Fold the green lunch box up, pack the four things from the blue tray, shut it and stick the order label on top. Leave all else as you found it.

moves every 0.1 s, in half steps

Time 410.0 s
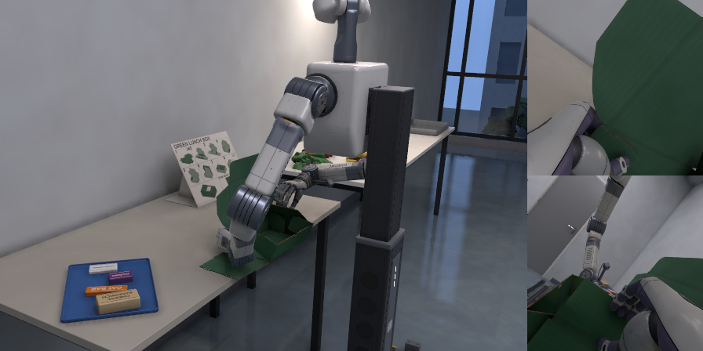C515 R526650708464577447458436436040t515519625i521575626m505574625r488574622l473577609e624609726 L481665682536518591592507462005t516472623i521452625m504452626r488451620l472411609e493605572

R492508491518500487500
R488510489526502481500
R488512484531502478500i500500499 L503514498
R487516482535502476500t498500499i500499499 L503514498497500502500
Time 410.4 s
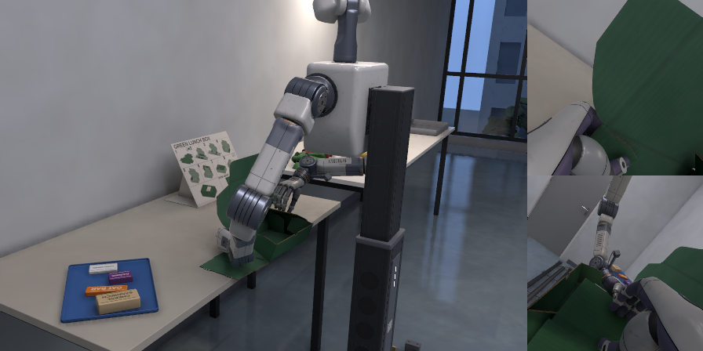C515 R525651706475589463450455426040t515519625i521575626m505574625r488574622l473577609e625607730 L480665682537518591592507462005t516472623i522452625m503453626r488451620l472411609e493605572

R487520482535502476500i499499499 Li496522488m502513491
R488524484533500477500
R487526487531500478500t499500500
R488530489529500479500t500506500i500498500m500499500
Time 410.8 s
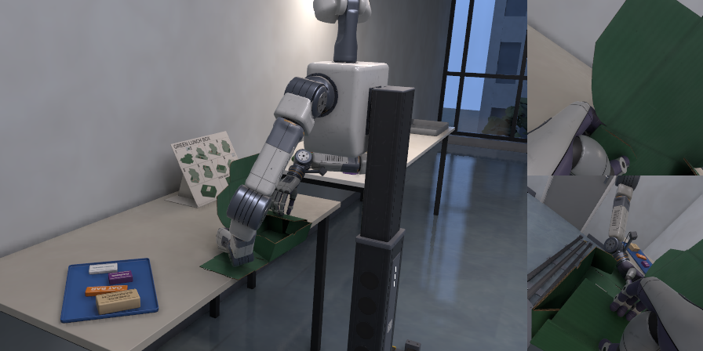C515 R524653705490598485445482418041t515518623i521574625m505574625r488574622l473577609e621608733 L480665682536518591592507462005t516472623i522452625m504452626r488451620l472411609e493605572

R489530490524502482500t501511499i500495499m500497499 L503514498497500499500
R492530491516502488500t501515498i500493499
R494528494507500493500
R493528497t500515498i500496500
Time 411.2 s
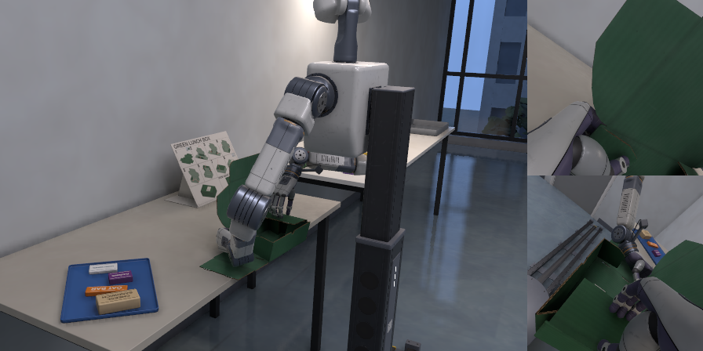C515 R523655704497600497444496417038t516518624i521570624m505571624r488574622l473577609e616611733 L481665682536518591592507462005t516472623i522452625m504452626r488451620l472411609e493605572

R494528501499496498500t500514498
R492526503497494499500t499512499i500499500
R493526507497494502500t499511499i500500501
R490526511497494502500t498510500i500501501m499501501
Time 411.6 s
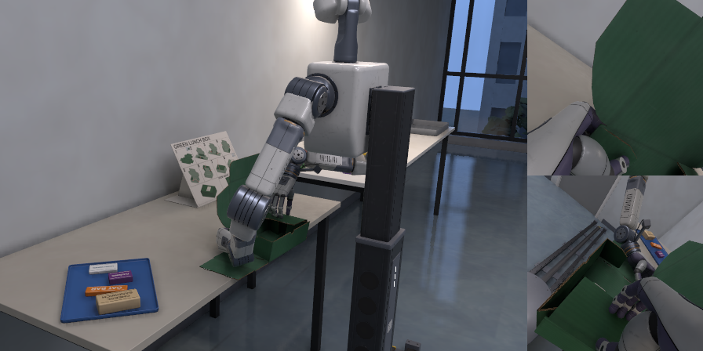C515 R523655704498600497447496415037t519518624i521570625m505571624r488574622l473577609e614611734 L481665682536518591592507462005t516472623i522451625m504452626r488451620l472411609e493605572

R490526514497494502500t497509500
R490526514497494502500t495507500e492504498
Rt494505500i499501500m500501500
R491526508498498501500t493503500i499501500
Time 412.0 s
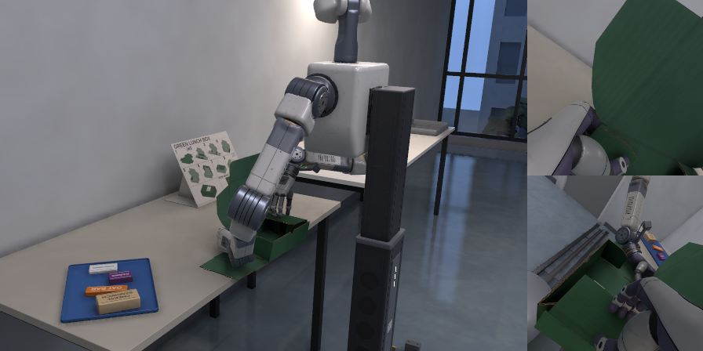C515 R522655705498600496450496414036t523521624i522571625m504572625r488574622l473577609e613611735 L481665682536518591592507462005t516471623i522451625m504452626r488451620l472411609e493605572

Rt492502500
Rt492501500i500502500
R493526507
Lt497478493i497518492m501510495
R494526506t492503500i499500500 Lt498492498i499506498m500504498r500501500
R496524505t492506500i499499500 L502510499t500501500i500499500m500499500r500499500l500499500
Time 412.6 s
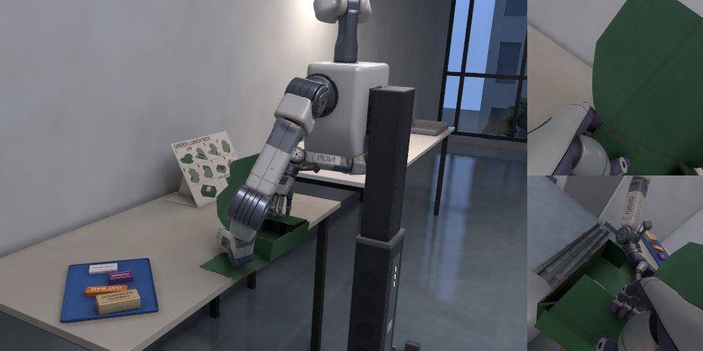C515 R522655705498600497450496414036t524520623i522571624m504573625r488574622l473577609e612611735 L481665682536518591592507462006t517472623i522451625m506452626r488451620l472411609e493605572

R498524504t492507500m500499500 Lt499503500i500497500m499497500r500497500l500497499
R499524503t492508500i500498500 L502504499497502499500t499505500i500496500m500495500r500495500l500496499
R500524500t492507500 L502500499498508497500t498516500i500478499m500477499r499479501l499489495
R500524500t492506500i500499500 L498498497498514497500t498518500i500472497m499477499r500482501l501492496
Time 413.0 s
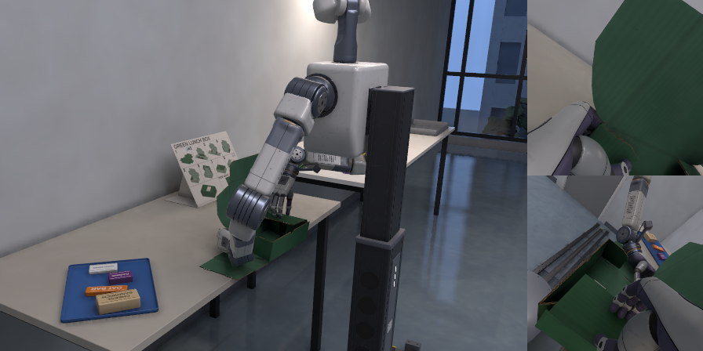C515 R522655705498600497450496414035t523521624i521572625m504572625r488574622l473577609e613611735 L481666682538520591592506461015t516477623i522447626m505447626r488446620l472408608e492604572

R500524500t493504500m500501500 L491496496497516495500t498515500i499478497m499484499l501495498
Rt493502500i500501501 L487498491495518496500t500503501i499493500r500493500
L482500483495518496500t500497501l499500500
Rt493501500m500501500 L476502470495516496500i500503501l500504502
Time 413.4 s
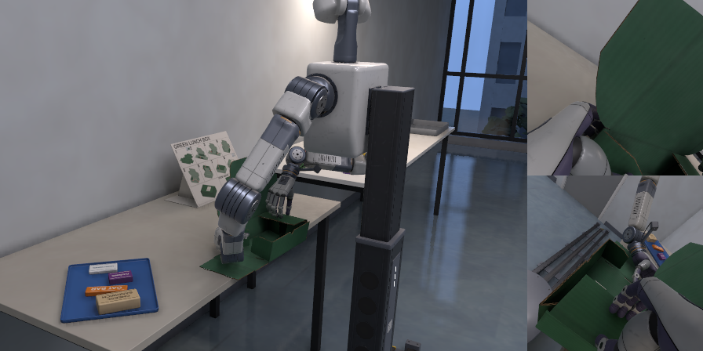C515 R523655705497600497450496414035t522521624i521570625m504573625r488574622l473577609e613611735 L480665679549521585586502449052t515492624i521424625m504426625r488427621l472403606e484600572

Ri500503500 L471502457498512497500l500506503
Rt493501500 L467500447498508497500i500501500l500507502
L464502431l500508502
Rt494502501i500502501 L468502419t500498500l500508500
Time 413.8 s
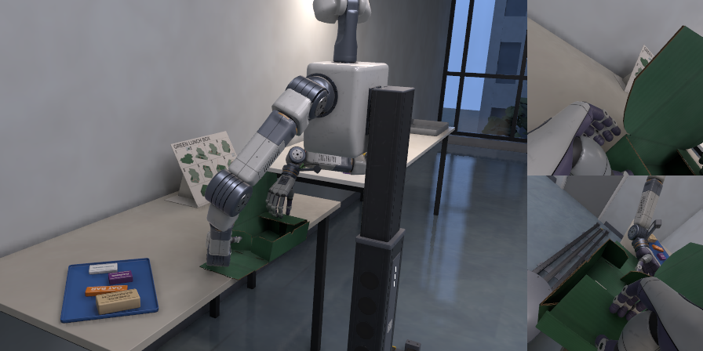C515 R523655705497600497450496414036t522521623i520571624m504573625r488574622l473577609e614611735 L475665671555521581583500444048t515489624i521426626m504426625r488426621l473412610e479593569

Rt494505500i500500501m500499500 L488502406t500495500l500507499
Rt494506500 L515500399t500492500l500508499
Rt494505500 L544500397l500504499
Rt494504500i501501500 L563498404
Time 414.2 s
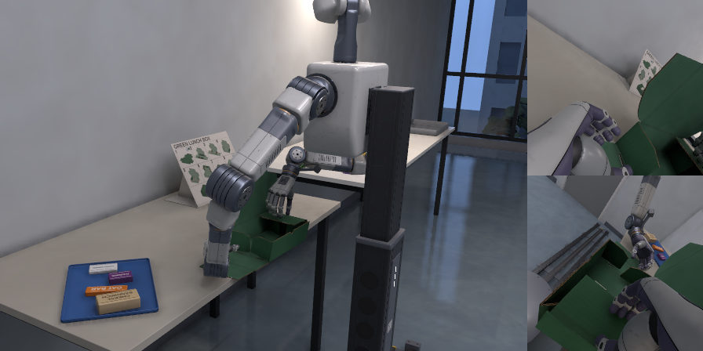C515 R523655705497600497450496414035t522521624i520570625m504573625r488574622l473577609e614611735 L475665651555521581583500444042t515483625i521426626m504426625r488426621l473423610e482587558

Rt494502500i501502500m500501500 L575500413500496500500e530476450
L583504422498488501500t500499500e535480454
Rt493501500 L593510437495478503500
Ri500502501 L602516453490470504500
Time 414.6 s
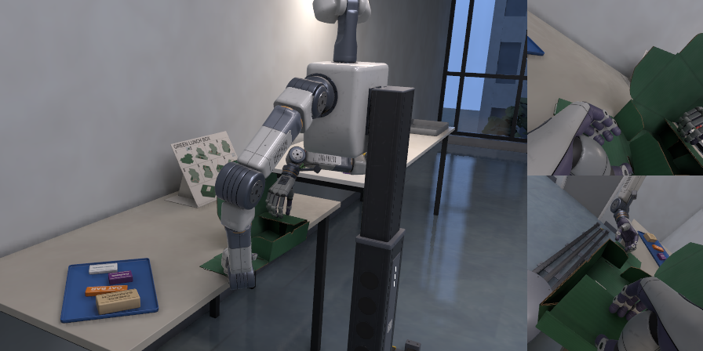C515 R523655705497600497450496414036t522521623i521571625m504573625r488574622l473577609e613611735 L493665633548523585587500451040t515481624i521426626m504426625r488426621l473424609e489583549

Rt494502501 L603524464489466505500
Rt494504500i500501500m500499500 L593534472490466504500
L565564483492476503500
Rt494502500 L533592496496486500500l499500500
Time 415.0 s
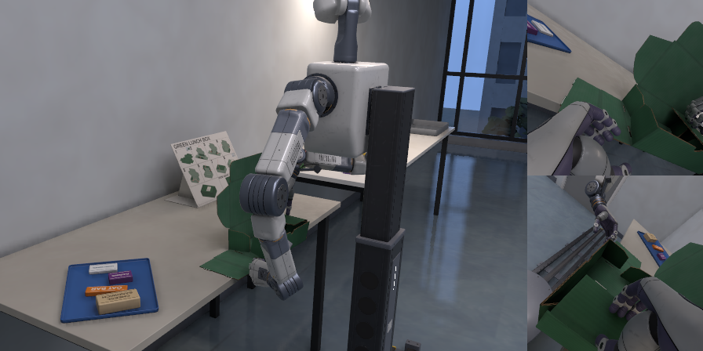C515 R523655705497600497450496414035t521521624i521571625m504573625r488574622l473577609e613611735 L511673627528530591596500470040t515481624i521426626m504426625r488426621l473424609e503589546

Ri500501501m500501501 L509606506
L494604513
L469574526
L450536536
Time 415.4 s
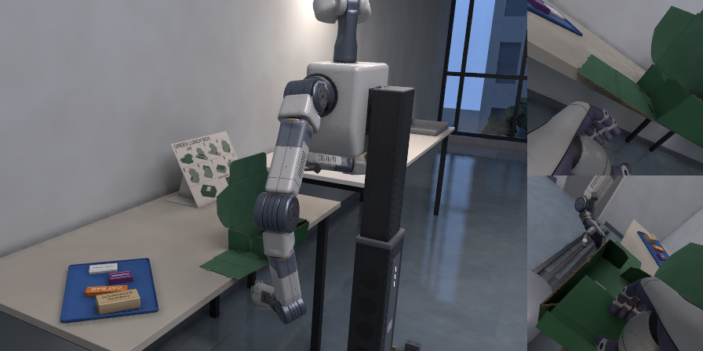C515 R523655705497600497450496414036t521521623i521570625m504573625r488574622l473577609e613611735 L512690628526530592596500473040t515481624i521426626m504426625r488426621l473423609e510603558

Rt494501501 L446490534e467492504
Ri500503500 L459454521e460466473
Rt494500501 L475428509
L484416505
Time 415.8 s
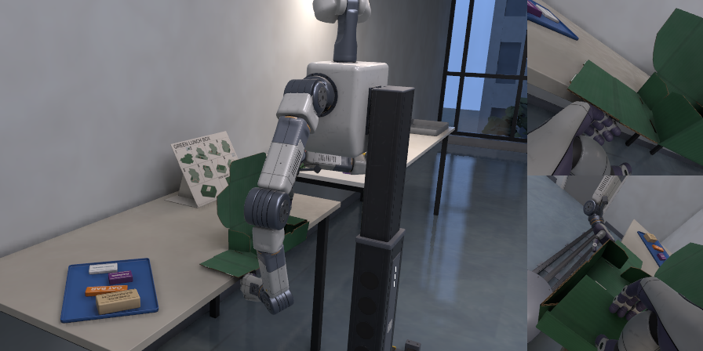C515 R523655705497600497450496414036t521521624i521571625m504573625r488574622l473577609e614611735 L503687634526531591596500472040t515481624i521426626m504426625r488426621l473423609e504598555

L483414511503502508500
L483424518505508516500m501495501
L486442523509518525500m501494501
L492456524512524535500m500499500r500498501
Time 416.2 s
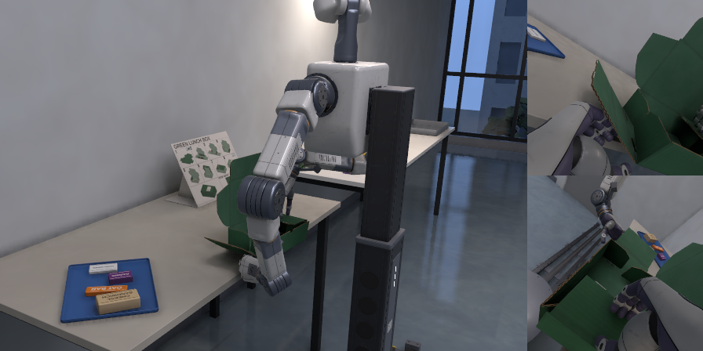C515 R523655705497600497450496414037t521520624i520572625m504572625r488574622l473577609e613611735 L502672635527531591595505470039t515481624i520427625m504426626r488427621l473423609e500589548

L495472522515528540500i501499500
L494478520517528542500
L488482522517528542500
L482484523515528543500i501498500
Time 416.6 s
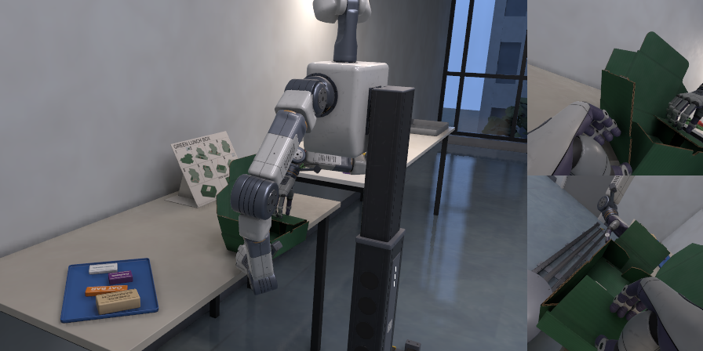C515 R523655705497600497450496414037t521521624i520572625m504573625r488574622l473577609e613611734 L500665639536531588580537454039t515481624i521427625m504426625r488425622l473423609e496590551

L474484526515526543500i501498500
L471484525514526541500i501497500
L472486522511522533500
L480490517508516524500i501497501
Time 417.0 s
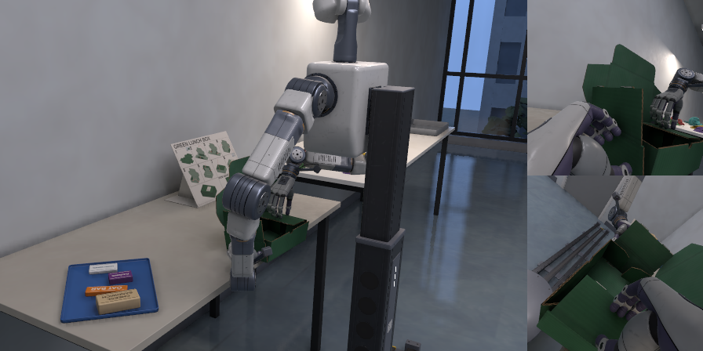C515 R523655705497600497450496414037t521521624i520573625m504573625r488574622l473577609e613611734 L496662643542534584558561446039t515481624i521427625m504426625r488425622l473423609e491591555

L487496510504510514500
hold
L498502504500500500500i500498500
hold
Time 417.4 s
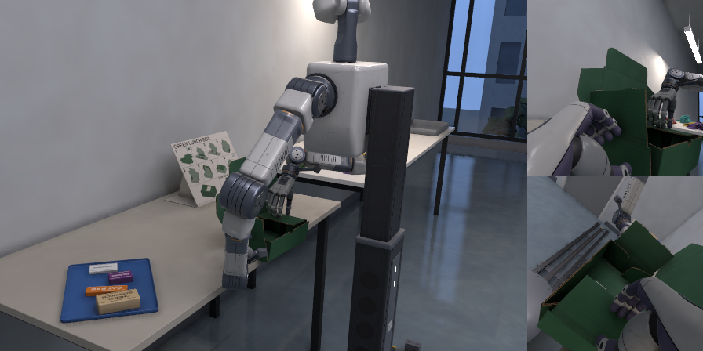C515 R523655705497600497450496414037t521521624i520573625m504573625r488574622l473577609e613611734 L495661644543535583551566445040t515481624i522426625m504426625r488425622l473423609e489592557

Li499498500
hold
L497498507502502503500
L497492514505508511500i500499501
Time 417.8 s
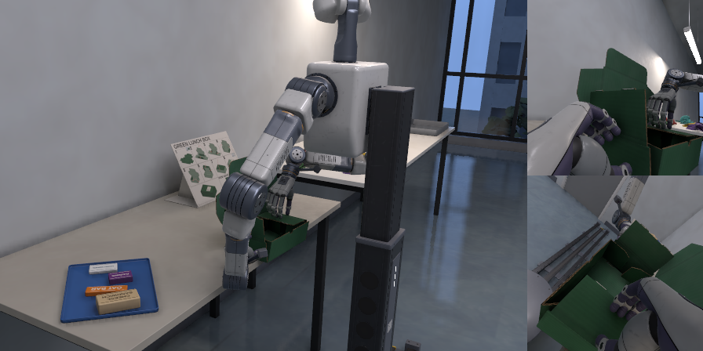C515 R523655705497600497450496414037t521521624i520573625m504573625r488574622l473577609e613611734 L495661644543535583551566445040t515481624i521425625m504426625r488425622l473423609e490592557

L496482524507514522500
L495476534510520531500
L496472538512524538500i500499500
L497470540513526539500e463490521
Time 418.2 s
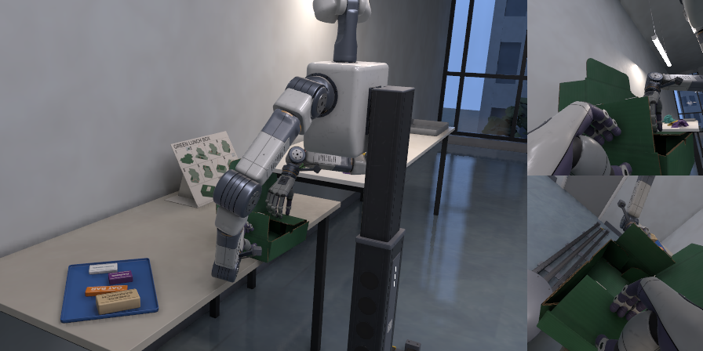C515 R523655705497600497450496414037t521521624i520573625m504573625r488574622l473577609e613611734 L494656651546539579526580445040t515481624i521426626m504426625r488425622l473423609e486591559

L496472535513526539500i500499500
L496476531514526538500i500498500
L498480527513524536500
L499482524513524536500
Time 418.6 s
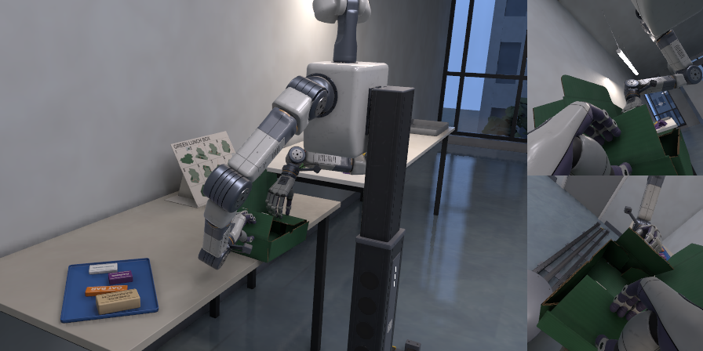C515 R523655705497600497450497414037t521521624i520573625m504573625r488574622l473577609e613611735 L494652655548544576499587450039t515481624i521427625m504426625r488425622l473423609e479589563

L499484524510522534500i501497500
L500488523504520533500
L502492522493514530500
L507494522479508527500
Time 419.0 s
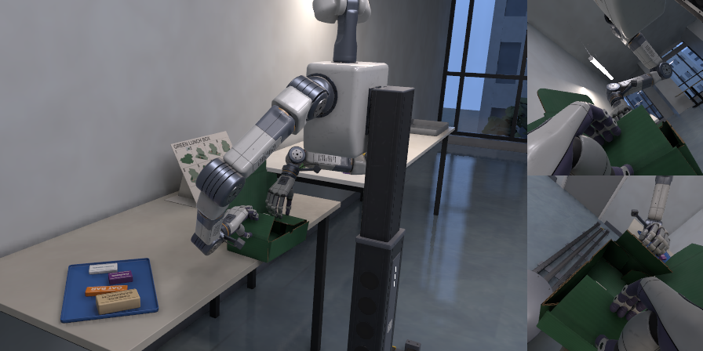C515 R523655705498600498450497414037t521521624i520573625m504573625r488574622l473577609e613611735 L494650658546556569470583453043t516484625i521426625m504427625r488425622l473423609e475586564

L509498522468504525500t498496499
L510502524465502524500
L512504523464500525500r500504500l500503500
L512506523463500523500t499491499i499502500m500501500r500506500l500506500
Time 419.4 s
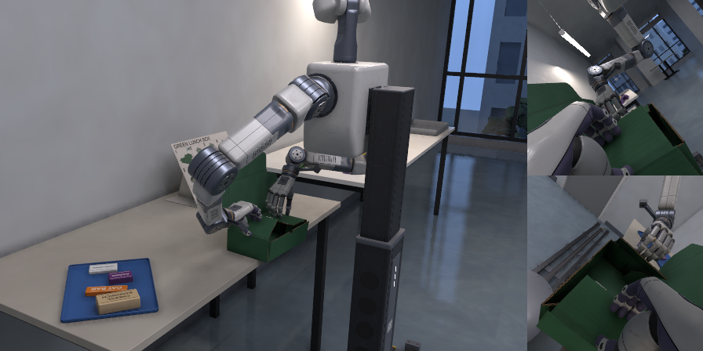C515 R523655705497600498450497414037t521521624i520573625m504573625r488574622l473577609e613611735 L496651661535578552456563436044t516485624i521425625m504426625r488428622l473425609e470577562

L512508523463500523500t499490499i499504500m500502500
L509510522463500523500
L511514521464500525500t500489499r500495500l500495500
L512518523465500524500t500488499i500503500
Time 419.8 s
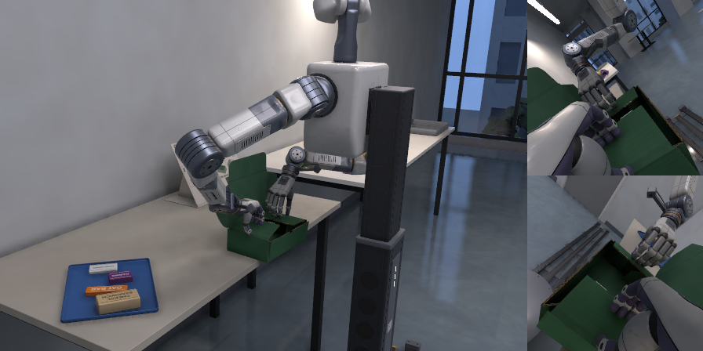C515 R523655705497600498450497414037t521521624i520573625m504573625r488574622l473577609e613611735 L497652663520593530447536423042t516485624i520428625m504428625r488428622l473426609e461568567

L512520523466500521500t500486498i500503499
L511524521466500521500
Rt495502500 L506526520471498518500t500488499i500501500e443430658
Ri501499500 L502526515478498514500t500490499i500499500r500506500l500506500e475466610
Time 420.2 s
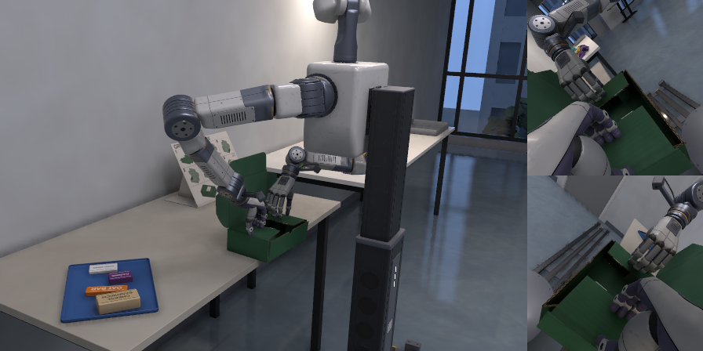C515 R523655705498600498450497414038t521520624i520573625m504574625r488574622l473577609e613611734 L498654664507599511445513418041t516485624i521430625m504429625r488426622l473424609e446551596

Rt495503500 L501524509485500510500t499491499e494498555
Ri500499500
Rt495500501 Lt499488499
Lt500485499i500501500m500501500
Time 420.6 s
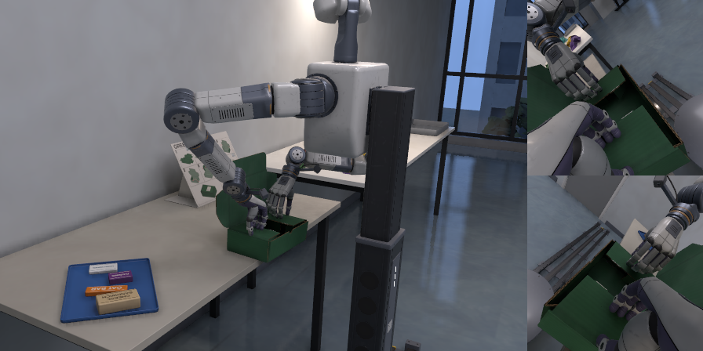C515 R523655705498600498450497414036t520522623i521572625m504574626r488574622l473577609e613611735 L498655665502600504444504417041t516485624i520430624m504428625r488432622l473430609e444547604

Ri500501500 Lt500484499i500502500
Rt494498501i500502500 L498518504501500497500
Rt493498501 L498516504499500498500t499488499i500499500m500499500r500498500l499498501
Rt492497501 L497512502497500499500t499497500i500493501m500494501r500491500l499491501
